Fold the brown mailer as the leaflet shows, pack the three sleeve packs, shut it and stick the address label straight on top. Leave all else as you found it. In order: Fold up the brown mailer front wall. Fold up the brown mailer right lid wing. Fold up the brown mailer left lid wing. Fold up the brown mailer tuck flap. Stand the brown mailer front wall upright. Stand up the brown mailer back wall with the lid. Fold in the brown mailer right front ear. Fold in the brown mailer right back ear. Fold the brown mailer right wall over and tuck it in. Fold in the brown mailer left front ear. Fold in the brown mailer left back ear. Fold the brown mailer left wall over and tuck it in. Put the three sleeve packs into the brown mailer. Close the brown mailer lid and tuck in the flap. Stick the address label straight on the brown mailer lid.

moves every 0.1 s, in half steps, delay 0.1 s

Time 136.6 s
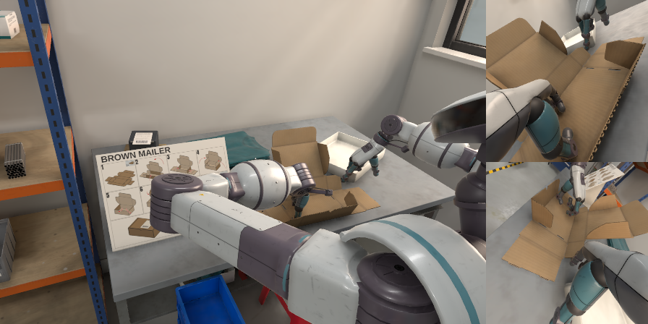C531 R629688554514597522402517487085t522486652i522629653m509555593e714635462 L560700502501600502485502401024t524473633i525411635m509446592e467621405

R448506486e488502507
R481502469502496500500
R508494465500490500500i500501500 Li498492505
R510486465500482502500
R501484467500476500500 Lt501501500
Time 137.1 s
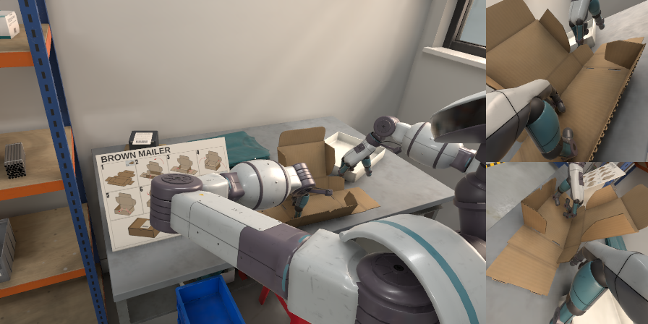C531 R624686548513596524403517482086t522486652i521630653m509555593e716634461 L560700502501600502485502401024t524472634i525411635m509446592e467621405

R489484469498472500500 Li499492504
R479490468498474500500 Li499491504
R472498469498482500500
R468506470498490500500 Lt500501500
R465510475i500502499
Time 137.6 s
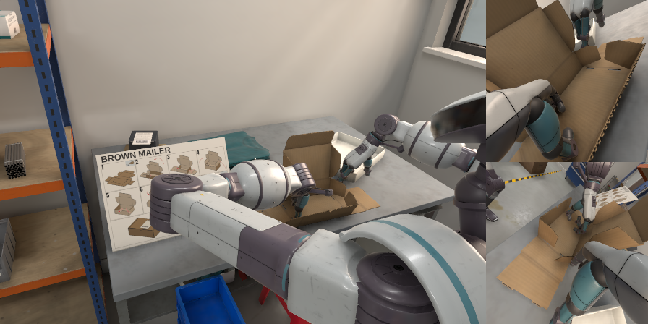C531 R619684539509596526408518465085t522486652i521628653m509555593e716635461 L560700502501600502485502401025t525473633i525410635m509446592e467621405

R461514481e490504506
R460516485
R459518491i500505498
R458518496
R458520503i500504498 Li499492505
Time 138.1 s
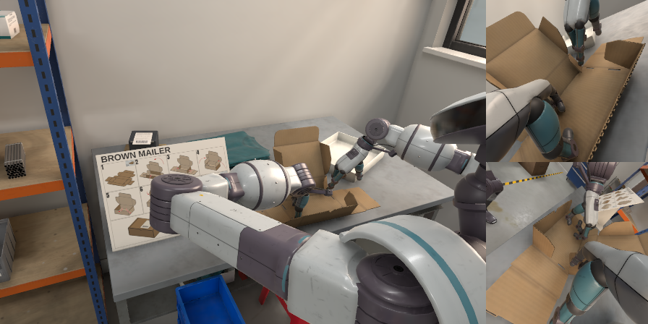C531 R609687535509596525408518465086t522486652i522629652m509555593e712637463 L560700502501600502485502401025t524473633i525410635m509446592e467621405

R459522507
R469520509i501500500 Lt499500500
R484514509i501497501
Ri500494502
Ri500492503 Li499493505
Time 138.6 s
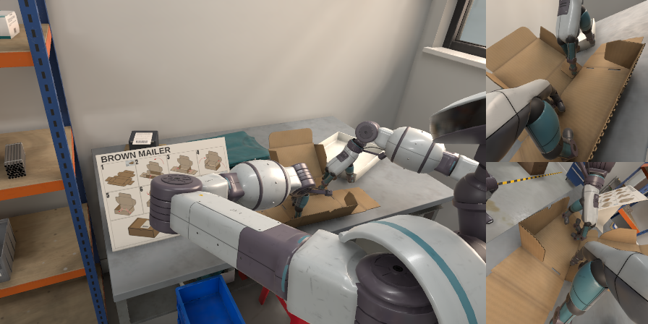C531 R603690536508596525408517464086t522486652i523629652m509555593e707639465 L560700502501600502485502401025t524473633i525410635m509446592e467621405

Ri499491503
Ri500492502
Ri499493501
R508500502t500503501i499493502
R527490498t500506501i499495500
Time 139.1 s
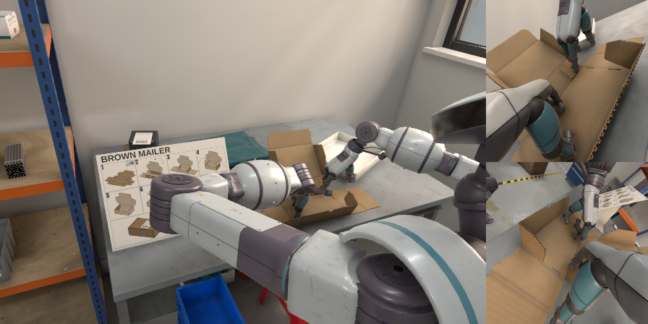C531 R603690536508596525408517464080t522486652i522618655m509555593e707639465 L560700502501600502485502401025t524473633i525410635m509446592e467621405

R548482499t499509501i499494499
R558480505t500510501i500494499 Lt500499500
R557480511t500510500i500494499e537478484
R555484521t500511500i500492499e527478490
R552490524496500501500t500511500i500490493
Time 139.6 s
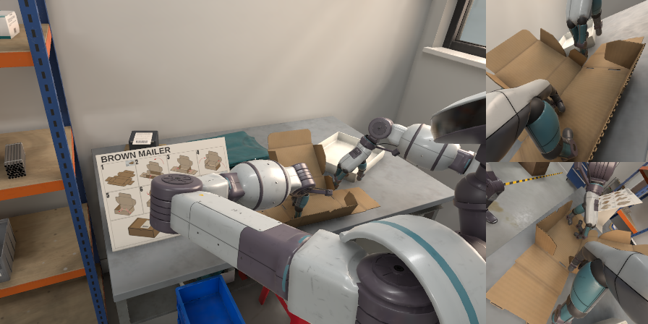C531 R615684536508596526408517465061t522500653i522609655m509555593e715636462 L560700502501600502485502401025t524473633i525410635m509446592e467621405

R551504518488500507500t500510500i501489488
R554514508480502514500t500510495i502490483
R553522494474502516500t501511489i503491487
R549526485469500519500t502510484i502497492
R548528480467500519500t502507486i501497498
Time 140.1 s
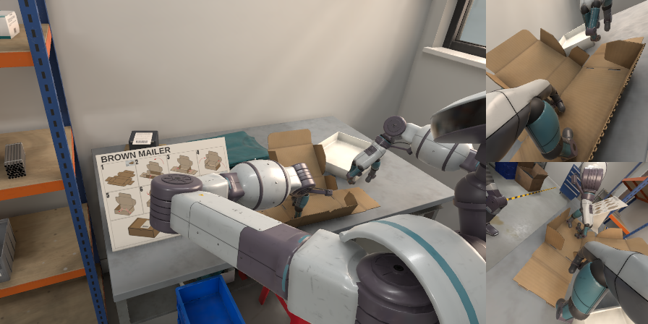C531 R628686536499599511407503464035t523517646i524591636m509555593e720635458 L560700502501600502485502401024t524473633i525411635m509446592e467621405

R540526485472500516500t501504490
R522516493483500510500t500504495i500498500
R506508499t500504498
Rt500502500
Rt500501501i500497499m500500499
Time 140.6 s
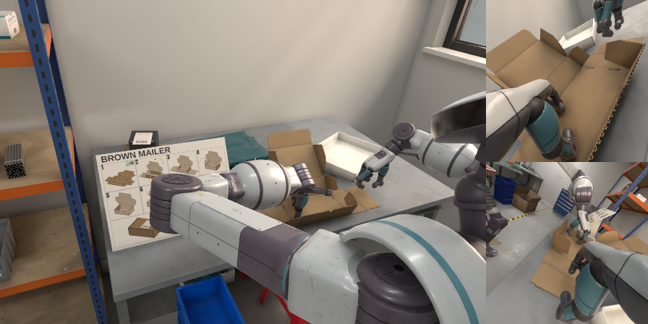C531 R635689533488599496408487464026t524526634i525590635m509555593e722638455 L560700502501600502485502401024t524473633i525411635m509446592e467621405

Rt500498500i500499500m500500501
Rt500502499
Ri500501500m500500501 Li498493506
Ri500501500
hold
R501510504 Lt500501500
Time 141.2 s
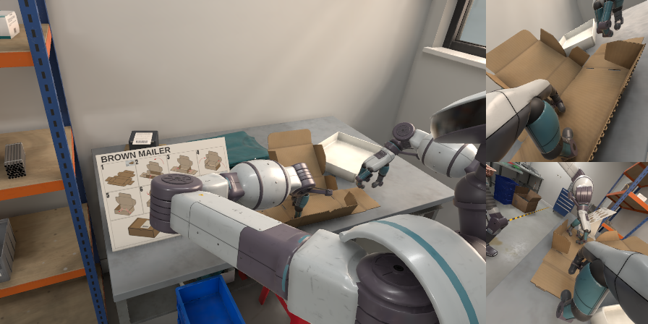C531 R635689533488599496407487464024t524527633i525589635m509554593e722638455 L560700502501600502485502401024t524472633i525411636m509446592e467621405

R503526505
R503540505e501504496 Li498492504
R503546503
R503538505
R501524504
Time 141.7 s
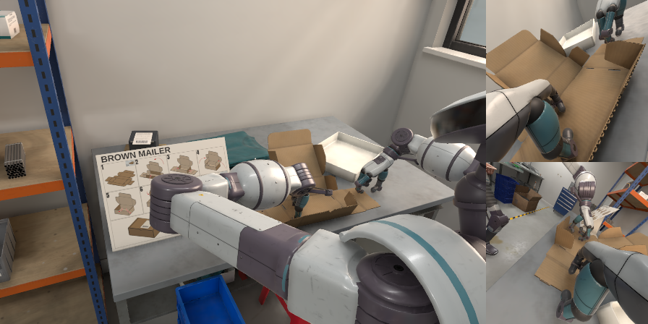C531 R635697533488599495407487464024t524527633i525589635m509554593e722639455 L560700502501600502485502401025t524473633i525411635m509446592e467621405

R501510504
hold
hold
Li499492504
L500530498
L500532498
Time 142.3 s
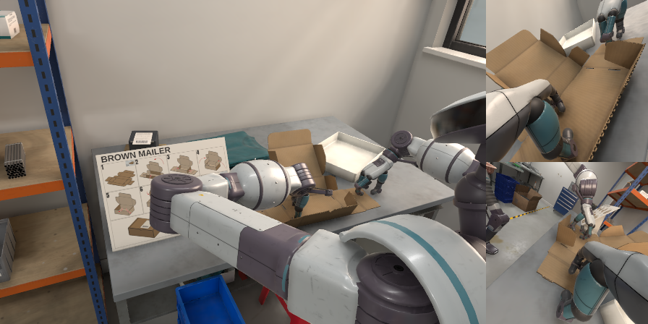C531 R636698533488599496407488464024t524527633i525589635m509554593e722641455 L560700502501600502485502401025t524473633i525411635m509446592e467621405

hold
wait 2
R497508503 L500532500t501500501
R497512503 L500534498
R499516504
R499516504
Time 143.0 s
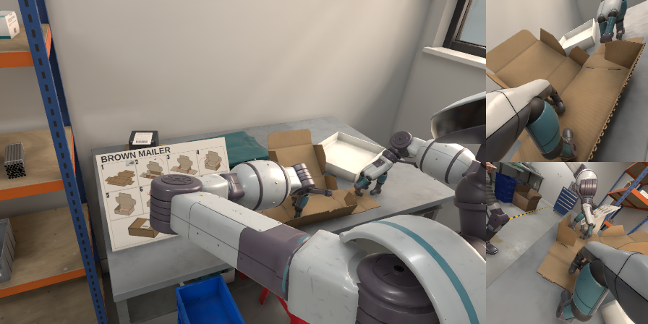C531 R635699533488599496407488464024t524527633i525589635m509554593e721641455 L560700502501600502485502401025t524473633i525410634m509446592e467621405

R499514504
R499504504
Rt500499501 Li499493506
hold
hold
Lt501500501
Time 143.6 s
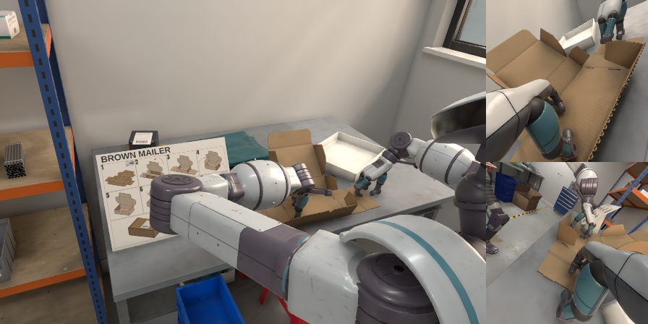C531 R635700533489599496407488464024t524527633i525589635m509554593e721641455 L560700502501600502485502401025t524473633i525410635m509446592e467621405

hold
R499506504
hold
R499508504
hold
Lt501500501
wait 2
R497508503t501499501
R494506501
R490506500 Li498492506
R488508499
R488508499
R488508499
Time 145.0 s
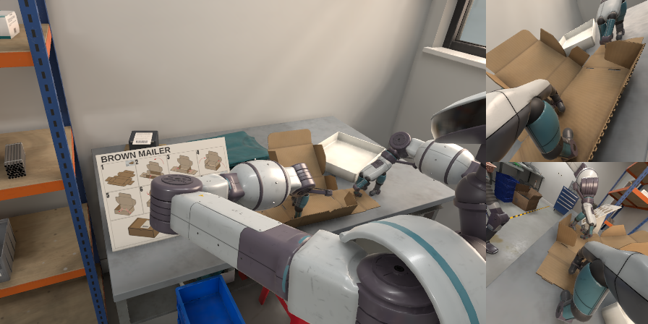C531 R634700532489599496407488464025t525527634i525589635m509554593e721642455 L560700502501600502485502401025t524473633i525411635m509446592e467621405

R488508499
R488508499 Lt502500501
R501506504t500501499
hold
hold
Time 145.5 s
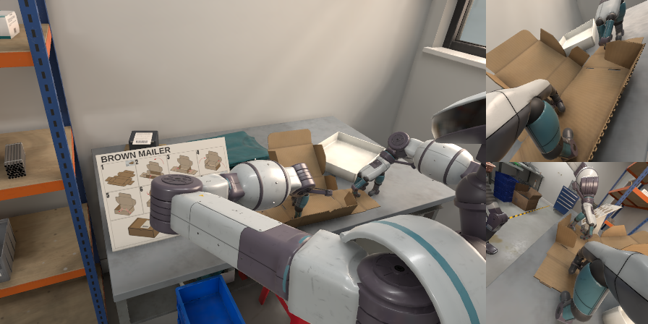C531 R633699532489599496407488464026t525526634i525589635m509554593e721642455 L560700502501600502485503401025t524473633i525411635m509446592e467621405

R499506504500500500500t499501500
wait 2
R495506503
R493508503
hold
Rt499502499
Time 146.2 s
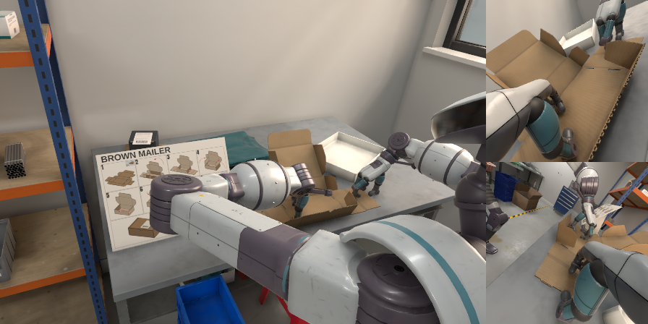C531 R633700532489599496407488464025t524526634i525589635m509554593e721642455 L560700502501600502484503401025t524473633i525411635m509446592e467621405

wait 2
Lt501500501
R493506503
R491504502
R491500502t499503499
R491496502
R493490503
R491486502
R489484502t499504498
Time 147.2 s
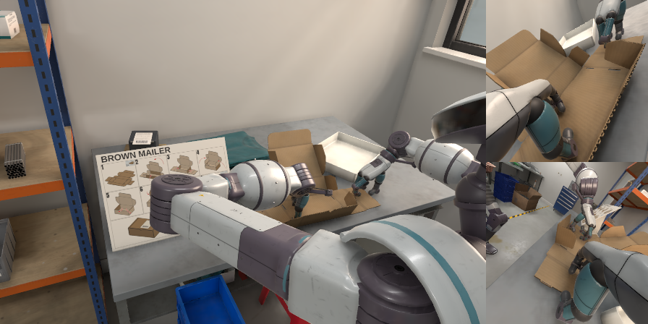C531 R632697531489599496407488464026t524526634i525589635m509554593e721641455 L560700502501600502485502401025t524473633i525411635m509446592e467621405

R485480501
R482476498t499505498
R476474497
R472476496t499505498
R468478495 Lt501500500
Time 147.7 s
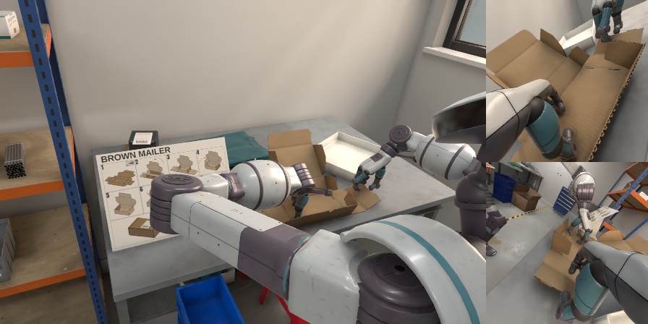C531 R630690530489599497407488465026t524526634i525589635m509554593e722639456 L560700502501600502485502401025t524473633i525411635m509446592e467621405

R467484492t499506498
R463488491 Li498491505
R465494492
R474502496e495498505
hold
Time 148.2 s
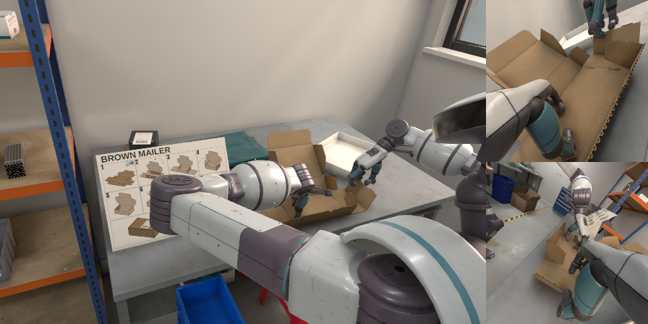C531 R624684528489599497407489464022t524529631i525589635m509554593e720638457 L560700502501600503485503401024t524472633i525410635m509446592e467622405

L500534500493500503500i499492505
Rt500501502 L500536500t501501501
R499510506t500500503
R514496511t500499503
R527476515t500498503
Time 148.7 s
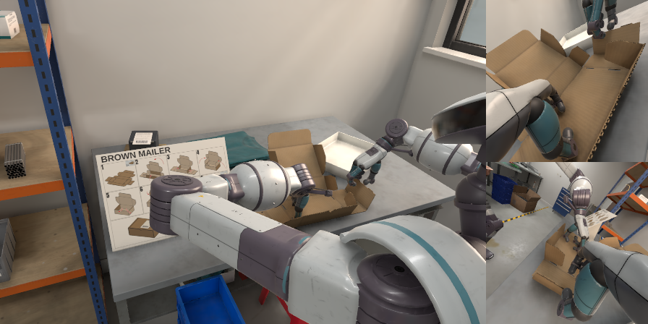C531 R624684528489599496407488464021t524530633i525589635m509554593e721638457 L560700502501600503485503401025t524473633i525410635m509446592e467622405

R519450506502500500500t500498501
R496436489506500499500t500498500 Lt500501501
R461442464513502497500e520472494
R432460447520502494500e518478494
R415474439524502493500e509486498
